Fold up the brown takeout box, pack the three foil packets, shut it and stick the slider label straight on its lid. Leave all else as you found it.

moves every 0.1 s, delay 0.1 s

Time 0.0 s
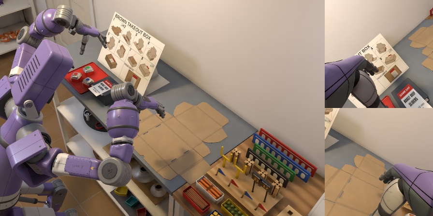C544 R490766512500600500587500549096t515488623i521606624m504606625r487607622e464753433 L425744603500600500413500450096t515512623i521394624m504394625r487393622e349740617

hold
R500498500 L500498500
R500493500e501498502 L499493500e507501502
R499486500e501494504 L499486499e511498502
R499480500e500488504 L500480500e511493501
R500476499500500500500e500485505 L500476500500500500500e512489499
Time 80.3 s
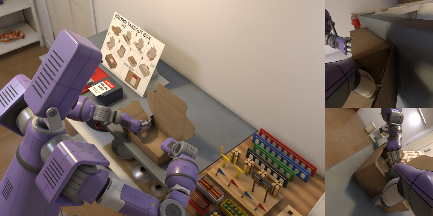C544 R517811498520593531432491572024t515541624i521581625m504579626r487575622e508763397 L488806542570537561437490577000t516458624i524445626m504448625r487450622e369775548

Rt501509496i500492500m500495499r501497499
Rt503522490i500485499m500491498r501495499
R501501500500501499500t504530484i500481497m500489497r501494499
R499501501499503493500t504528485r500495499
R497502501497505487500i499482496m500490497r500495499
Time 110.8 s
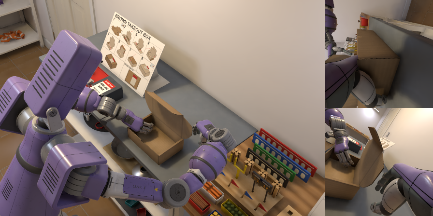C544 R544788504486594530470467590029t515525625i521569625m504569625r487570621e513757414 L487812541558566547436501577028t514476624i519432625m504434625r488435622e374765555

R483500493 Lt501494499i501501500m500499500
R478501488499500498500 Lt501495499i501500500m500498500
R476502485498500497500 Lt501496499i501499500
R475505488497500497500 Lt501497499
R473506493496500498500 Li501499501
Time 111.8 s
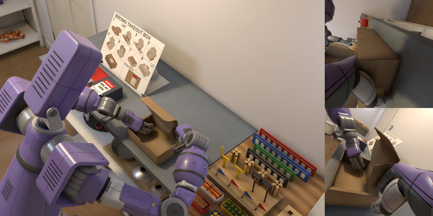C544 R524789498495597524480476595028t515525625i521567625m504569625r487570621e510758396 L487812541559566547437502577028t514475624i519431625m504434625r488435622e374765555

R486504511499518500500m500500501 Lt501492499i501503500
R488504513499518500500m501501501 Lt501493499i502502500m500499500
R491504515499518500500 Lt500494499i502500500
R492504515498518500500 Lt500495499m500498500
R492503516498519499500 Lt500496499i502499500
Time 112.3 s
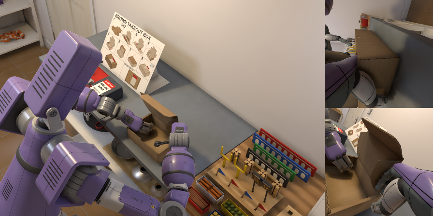C544 R520789502503597526514474596029t515525625i521570625m503568625r487570621e509760393 L487812542559565547436502577029t516476624i519432624m504433625r488435622e374765555

R495501515498519499500i499500500m501502500
R495501515499518499500i500499500 Lt500492499i502500501
R496501515499518499500i500498500m501502500 Lt500488498i502503500m500502500
R497501512499515500500m501502500 Lt501484496i501505499m500503499
R500501503500503500500 Lt501486497i501504500
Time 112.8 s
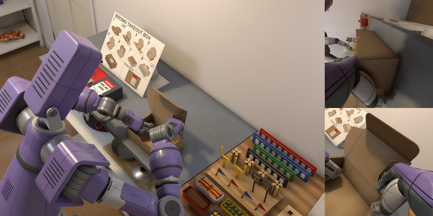C544 R517790509511597522546475585029t515525625i521570625m504568625r487570621e507768404 L487812541559565548436501577029t515476624i519432624m504432625r488435622e374766555

R503501494500489499500m501503500 Lt501489498i501502500m500501500
R505501489499481499500 Lt500491498i501501500m500499500
R505500488499480500500 Lt500493499i501500500m500498501
R504501488499480501500 Lt500495499i501499500
R504501489500481500500 Li501498501m500498501
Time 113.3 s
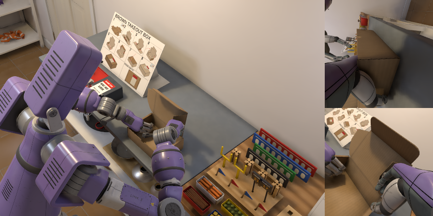C544 R517790505507597523528475593030t515525625i521569625m505570625r487570621e509762396 L487812541558566548436501577029t515476624i519433624m504433625r488435622e374766555

R503500494500489500500m500500501 Lt500496499
Rm499500501
R501501501 L500511501
Rm499500500
Lt501493499i501498500
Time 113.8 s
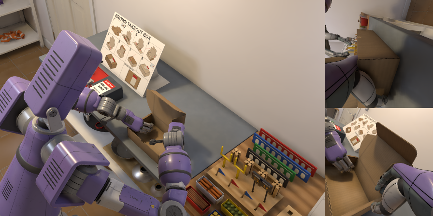C544 R518790502504597524515475596029t515525625i521569625m504570626r487570621e509760394 L487812541558566548436501577030t515477624i519433625m504432625r488435622e374766555

Li501499500
Rm500500499 Lm500501499
R502501498500495500500 Lt501491499
R503501493499487500500 Li501500500
R505499490499482500500 Lt501490498i501501500
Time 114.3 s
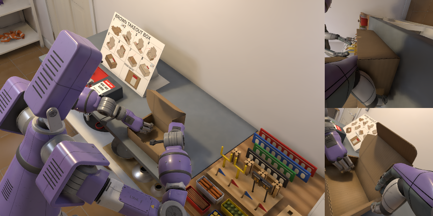C544 R518790501503597524511475596029t515525625i521569625m504569625r487570621e510759392 L487812541558566548436501577029t515476624i519433624m504433624r488435622e374766555

R506498489500481501500 Lt501491498
R506499489500481501500 Lt501492498i501500500
R506498489500480500500
R503499491500481497500
R499501495501485493500 Lt501490498i501501500
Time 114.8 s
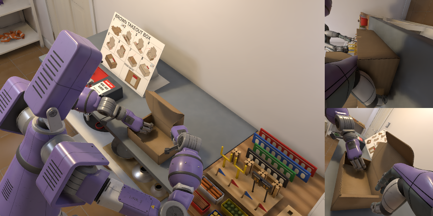C544 R520789495495597524477476594029t515525625i521569625m504569625r487570621e510756392 L487812541558566548436501577029t515476624i519433624m504433624r488435622e374766555

R495504498501488488500 Lt501487498i501502500m500501500
R492506500502490485500 Li501503500
R491506502502492483500m500500501
R491506503503492482500 Lt501489498i501502500
R491507503503492482500 Lt501492498i501500500m500499500
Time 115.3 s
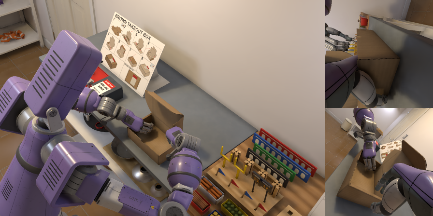C544 R517790494514595527453482587029t515525625i521569625m504569625r487569621e510756390 L487812541558566548436501577028t515476625i519433624m504434624r488435622e374766555

R490508502503492483500e499499495 Lt501494499
R491507502503492483500m500500499 Lt500495499i501499501m500498501
R491507502503492483500 Li501498501
R495512505504494483500
R502520509506495483500
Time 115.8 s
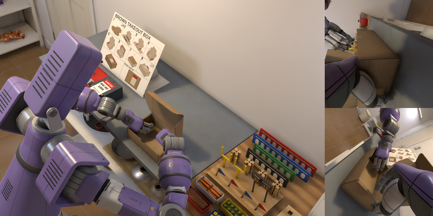C544 R513793496537586535439494579029t515525625i521569625m504569625r487569621e509757388 L487812541558566548436501577029t515477624i519433625m504432625r488435622e374766555

R508527513508497485500 Lt500495500
R513531516510499487500 Lt500496500
R513529515509500490500
R509525511507500493500 Lt500497499i502497501
R505519507504500496500
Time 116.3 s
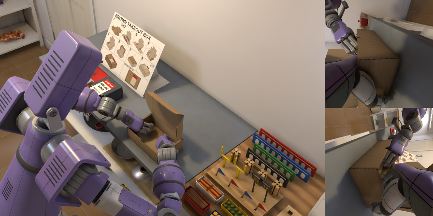C544 R517805502555568548435500576029t515525625i521569625m504569625r487569621e505765389 L487812541558566548436501577030t515477625i519433624m504432625r488435622e374766555

R501515505501500498500 Lm500499500
R499514504
R499513502 Lt501494500i501498501m500500499
R500514500 Lt501492499m500501500
Lt501491499i501500500
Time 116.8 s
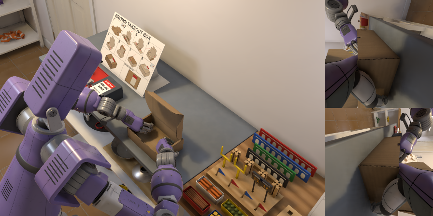C544 R518812505557565550434499575029t515525625i521569625m504569625r487569621e503769391 L487812541559565548436501577030t515477625i520433625m504432625r488435622e374766555

Lt500493498i501499500
Lt500495499i501498500
hold
L499505502t500496500i501497501m500499500
Ri501501500 L496495504502499499500i502498501
R503511499 L494483504500499501500e495486506
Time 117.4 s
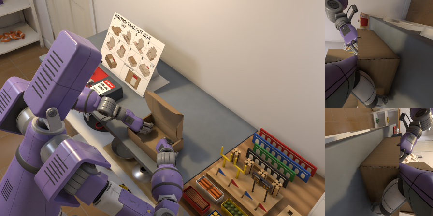C544 R517812505556566550434499575029t515525625i520568625m504569625r487569621e503769392 L487812541558566548436501577030t515476625i519432625m504432625r488435622e374766555

Ri501502501 L493471502495499505500i501501500r500498500
L493467499491500510500t500502500r500495500
L492467496489500513500
L492470501487499512500
L492478510485497509500
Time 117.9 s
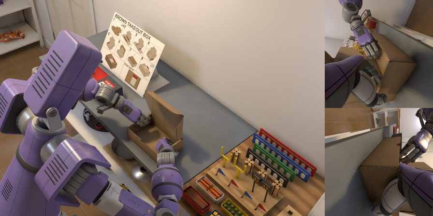C544 R518812505556566550434499575029t515525625i521568625m504569625r487569621e503769391 L481797541546579540434500576029t515475625i521431625m504431625r488431622e374751561

Ri501502500 L492484519483495506500
L493490524482494504500
Ri502503500 L494492528482493502500
L494493528483492501500
L494494528483492502500
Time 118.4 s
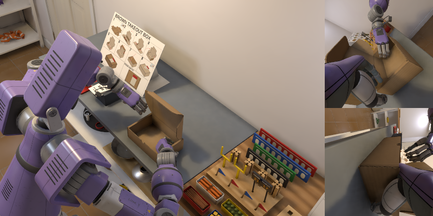C544 R518812505556566550434499575029t515525625i521569625m504569625r487569621e503769391 L477790551536592517427516566029t515475625i521431625m504431625r488430622e370747562

L494495528482492502500
Ri501502501 L495495528483493502500
L496495530483493502500
L508497530484494503500
Ri501503501 L526503530486496504500
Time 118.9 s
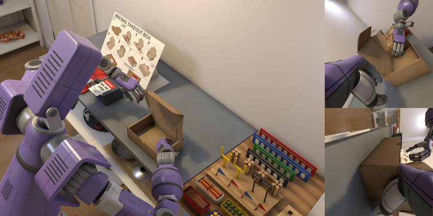C544 R518812505557565550434499575029t515525625i521568625m504569625r487569621e503769391 L474787564532595495419530550029t515475625i521431625m504431625r488430622e370748562

L536505517491498504500e548504500
L534503497496499502500e534500499
L522500488
L510501492
hold
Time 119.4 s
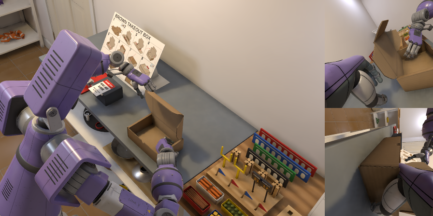C544 R518812505557565550434499575029t515525625i521569625m504569625r487569621e503769391 L487788567528594482416533542029t515475625i521431625m504431625r488430622e388750562

hold
hold
Ri501504501
L498501496
L493501487501500501500
L488502481502500502500
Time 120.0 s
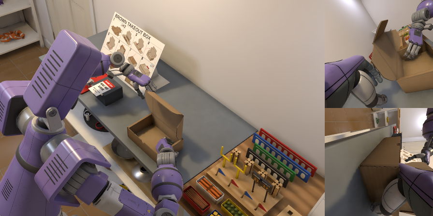C544 R518812505557566550434499575029t515525625i521568625m504569625r487569621e503769391 L487788566528594482415533542029t515475625i521431625m504431625r488430622e385750562

L485503478502500502500
L486503477503500502500
Ri501504501 L490504474503500503500
L497504474503498504500i500498501
L503503478502493504500
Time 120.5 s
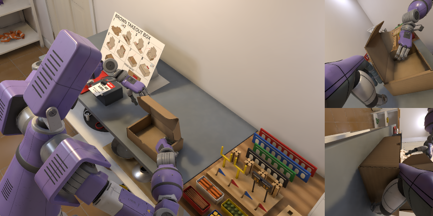C544 R517812505556565550434499575029t515525625i521569625m504569625r487569621e503769391 L479789554524596488414527543028t515475625i521434625m504431625r488430622e376747563

L505503483501488503500i500496501e497491502
L506503485500485501500i501497500e497492502
L507502486500483500500i501497500
L509503485500482501500
Ri502506501 L511502487500482501500m501498500
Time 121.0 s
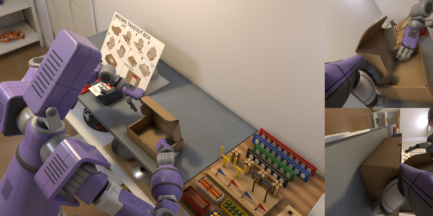C544 R517812505557565551434499575028t515525625i520567625m504569625r487569621e503769391 L480790547524597494406525522029t515475625i521431625m504432625r488430622e373745563

L512503489501481501500
L513502492501482501500
Ri503507502 L514501493501482500500
L515501494501481500500i500501500
Ri503508502 L514501494500481501500m501497501
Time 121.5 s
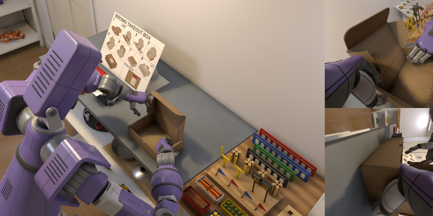C544 R518812505557564551434499575028t515525625i520567625m504569625r487569621e503769391 L485790543524597502404524489030t515475625i521430626m504432625r488430622e378750562

L514501494500482501500e527511495
L514501495501482501500i500501500e529510494
Ri503509501 L509501497
L500501501501505500500
Ri503510502 L492501504500516500500
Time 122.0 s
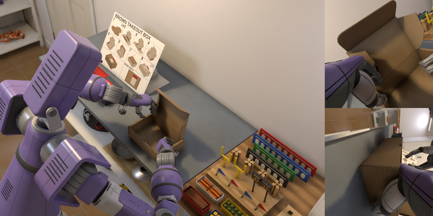C544 R518812505557564551434499575028t515525625i521567625m504569625r487569621e503769391 L490790540523597509411524462030t515475625i521431626m504431626r488430622e388755560

R501512499 L489500506500519501500
Ri503510502 L489500506500519501500
L490500505500519501500m500499500
Ri503511502 L490501505500519500500
L490500506500519500500
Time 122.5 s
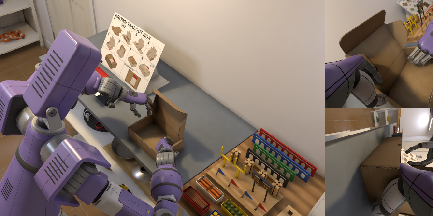C544 R518812505558564550435500576028t515525625i521567625m504569625r487569621e503770391 L484790542524597502403524494030t515475625i521431626m504430626r488430622e376748562

Ri503512502 L490500506500519501500
L490499506500519501500
L490499507500519500500m500500499
Ri502513502 L490498507499519500500
Ri502513501 L489495509499515500500e495494501
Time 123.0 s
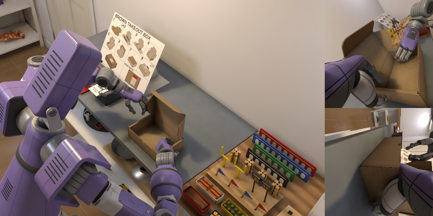C544 R518812505558564550435500576028t515525625i521567625m504569625r487569621e503770391 L478789544523597495406524524030t515475625i521431626m504430625r488430622e372743563

L486490513m499501500
Ri502514501 L484484517500498500500
L484481519500489500500m500501501
Ri502512502 L486481518500485501500
L488484516500485501500
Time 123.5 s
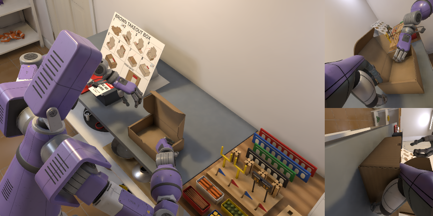C544 R518812505558565549435500576030t515525625i521570625m504569625r487569621e503770391 L470783552524597493408525529029t515475625i521431626m504431625r488430622e364739563

Ri502510502 L493490511500490500500
L497496505
Ri502509501
hold
Ri502508501 L502501501
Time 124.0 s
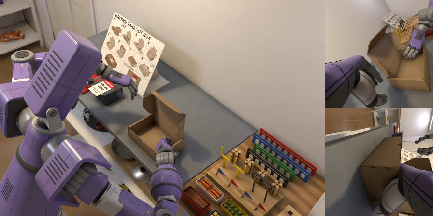C544 R518812505558565550435500576030t515525625i521571626m504569625r487569621e503770391 L466778556524597496404525515029t515475625i521431626m504431626r488430622e358735562

R503506498t500494500i503515501m500506501r500506500 L498501504500497501500t500505500i500495500m500495500r500495500
R504496497500500499500t500489500i503522500m500511501r500511500 L492501511500493501500t500510500i500489500m500489500r500490500
R501484494498501502500t500484500i503528498m500515500r500516500 L484502517500488500500t500515500i500485500m500485500r500487500
R494473490495500506500i501518497 L478502522499484500500t500518500i500483500m500483500r500485500
R488467485492500510500i498498500 L474503525499482501500t500518500i500483500m500483500r500483500
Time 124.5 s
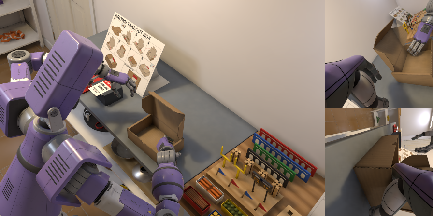C544 R518807504557568547436500577061t515512625i524595625m504582626r487582622e504768390 L462778562524597499403524503053t515487625i521419626m504419626r488419622e354735561

R485468483490500512500i497489501 L474504526500482501500r500487500
R488470482491502514500i498489501 L474504526500481501500
R494476482494505515500i499494500 L475503526500481501500
R501481484498508515500 L474503526500481501500
R508486485501511514500 L474503526500481500500
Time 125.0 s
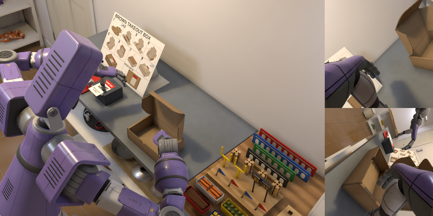C544 R512792493539585535441494581063t515508625i521586625m504585625r487586621e508756385 L447780578521597507409523466083t515502625i521405626m504404626r487404622e341730555

R511489486503512513500 L474503526500481500500
R512491487503512513500 L474503527500481501500
R512491487503512513500 L475503527500481501500
R513491487503513513500 L474503527500481501500
R512491487504513512500 L474503526500481501500
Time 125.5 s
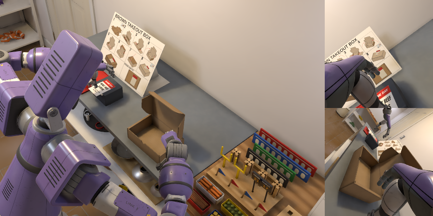C544 R517787487526591533462479590062t515508625i521585625m504585625r487586621e506752378 L434781591518598513424522439083t515502625i521404626m504404626r488404622e335728551

R512491486504513512500 L475503525500481501500
R514490488504512512500 L478503523500483501500
R520487492504512513500 L481502520500486501500
R528484500503510511500 L487502514500490501500
R537482511502507508500
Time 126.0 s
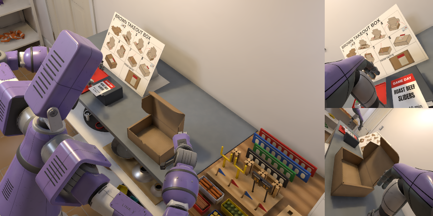C544 R527780481512593535491465593062t515508625i521585625m504585625r487586621e504747371 L422782604512598517446521418083t515502625i521404626m504404626r488404622e333727550

R543481519502505506500e513507529
R543481521502503504500
R539483520502502503500 L500500500
R531487517502502503500
R521490511
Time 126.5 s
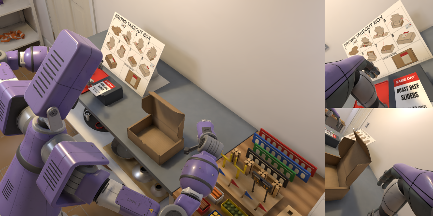C544 R546771490506592538499462592062t515508625i521585625m504585625r487586621e510750385 L422782604511598518447521418083t515502625i521404626m504404626r488404622e333727550

L500500500
R502499501
hold
R500501500500501500500
hold
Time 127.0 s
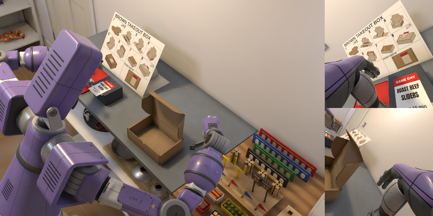C544 R550769492506592539501461592062t515508625i521585625m504585625r487586621e512751390 L422782604511598518447521418083t515502625i521404626m504404626r488404622e333727550

hold
hold
hold
R499500499 L499500499
hold
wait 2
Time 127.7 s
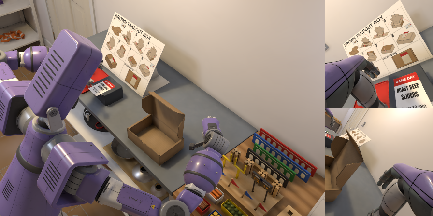C544 R550769492506592539501461592062t515508625i521585625m504585625r487586621e512750390 L422782604511598518446521418083t515502625i521404626m504404626r488404622e333726550

R500500500
B500505500
B500513500
B500521500
B500527500
B500530500
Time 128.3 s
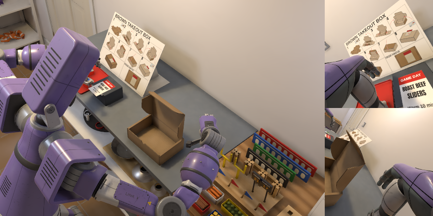C544 R546769496506592539501461592062t515508625i521585625m504585625r487586621e509750393 L418782608511598518447521418083t515502625i521404626m504404626r488404622e330726553

B500530500
B500527500
B500520500
B500512500
hold
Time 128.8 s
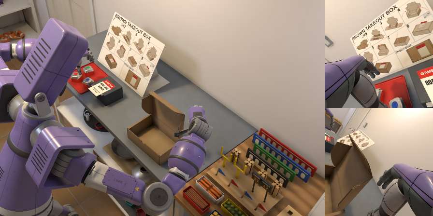C544 R537769508506592538501461592062t515508625i521585625m504585625r487586621e500750404 L409782620511598517447521418083t515502625i521404626m504404626r488404622e321726565

L502498498500500500500
L501499499
hold
hold
hold
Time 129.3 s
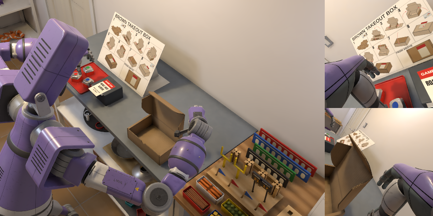C544 R537769507506592539501461592062t515508625i521585625m504585625r487586621e499750405 L409782619511598517447521418083t515502625i521404626m504404626r488404622e320726565

R500500500
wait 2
R500500500 L500510500500502500500
L499520500500505500500
L499528500500507500500
L499530501500507500500
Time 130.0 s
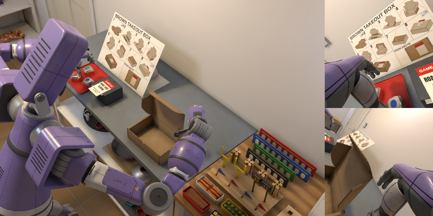C544 R537769507506592539501461592062t515508625i521585625m504585625r487586621e499750405 L409786619512598517444521420083t515502625i521404626m504404626r488404622e321727565

L499528501500507500500
L499523501500506500500
L499514500
hold
hold
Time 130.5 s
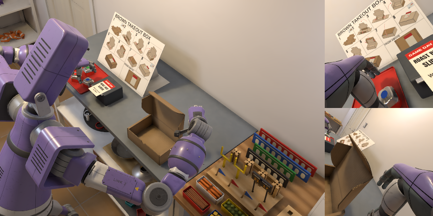C544 R537769507506592539501461592062t515508625i521585625m504585625r487586621e499750405 L409799620514598516435521427083t515502625i521404626m504404626r488404622e322729566

hold
hold
L501506501500498500500t500498500i500501500m500502500r500502500
L501512501500497500500t500493500i500507500m500507500r500508500
L501517501500497500500t500489500i500510500m500511500r500512500
L500518501500498500500t500490500i500510500m500511500r500512500
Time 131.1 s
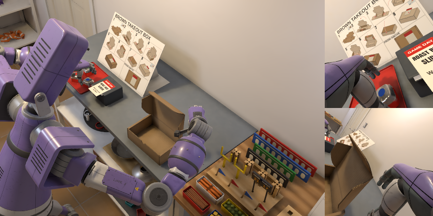C544 R537769507506592539501461592062t515508625i521585625m504585625r487586621e499750405 L409802620513598516437521425075t515498625i521409626m504409626r488409622e323730567

L500518500500499500500t500490500i500510500m500512500r500512500
L499515500t500490500i500511500m500511500r500510500
L500509500t500490500i500509500m500506500r500505500
Lt500503500i500501500m500501500r500503500
Lt501498499i500501499m500502499r500503500
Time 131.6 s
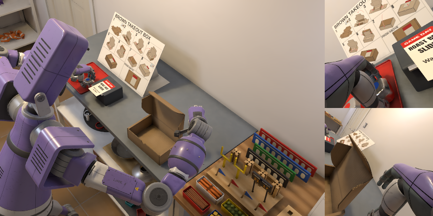C544 R537769507506592539501461592062t515508625i521585625m504585625r487586621e499750405 L409809620513598516439521424051t515487625i521422626m504422626r488424622e325732569

Lt501493499i500504499m500504499
Lt501490499i500505499
Lt501489499i500506499m500505499r500502500
Lr500503500
L500499500t500490499i499506500m500505499r500502499
L500493500r500502499
L500484500
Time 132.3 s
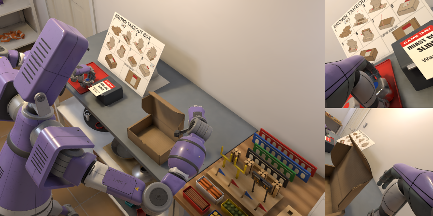C544 R537769507506592539501461592062t515508625i521585625m504585625r487586621e499751405 L409809620513598516438520424049t515487624i521423625m504423625r487427622e325732568

L501473500
L501465500
L502456497
L505454492
L514462480
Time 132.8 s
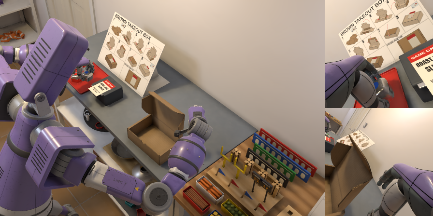C544 R537769507506592539501461592062t515508625i521585625m504585625r487586621e499750405 L409794620513598516439521424049t515487624i521423626m504423625r487428621e322728566

L523475468
L529488460
L531497458
L532502457500499500500
L531502457
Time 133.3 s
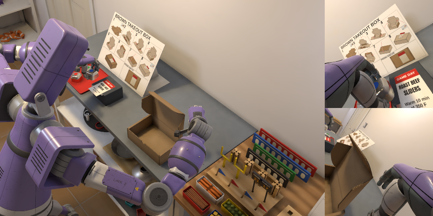C544 R537769507506592539501461592062t515508625i521585625m504585625r487586621e499750405 L421782603513598516439521424049t515487624i521423626m504423625r487428621e325729568

L532502456e533516517
L531502457t499489499i500505499
L532501457
L532502457
L531502457
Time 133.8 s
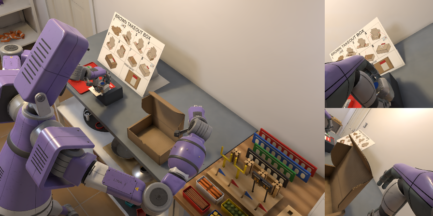C544 R537769507506592539501461592062t515508625i521585625m504585625r487586621e499751405 L439783577513598517439521423049t515487624i521423625m504423625r487428621e348741577

L531502456e557520505
L531502456e560517501
L532502457e562517496
L532502457e562517490
L531502456e561515485
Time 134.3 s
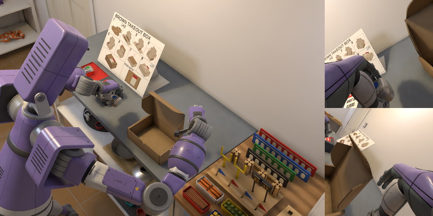C544 R537769507506592539501461592062t515508625i521585625m504585625r487586621e499751405 L453784557513598517440521423049t515487624i521423625m504423625r487427621e373749578

L532502457e557513481
L532503458500502500500e553510477
L534504460500504500500e547507476
L536505461500505500500e543505474
L537505462500506500500e539504473
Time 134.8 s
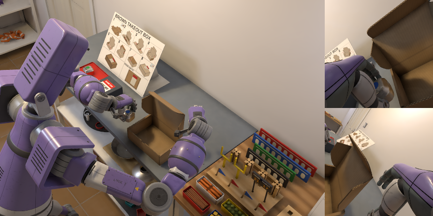C544 R537769507506592539501461592062t515508625i521585625m504585625r487586621e499750405 L470786534513598516438521425049t515487624i521423625m504423625r487427621e403755567

L536505462499506499500e536502472
L535506462499506499500e533502471
L537505462500506499500e532500469
L538505466500505500500e528499469
L539507471500505500500e525498469
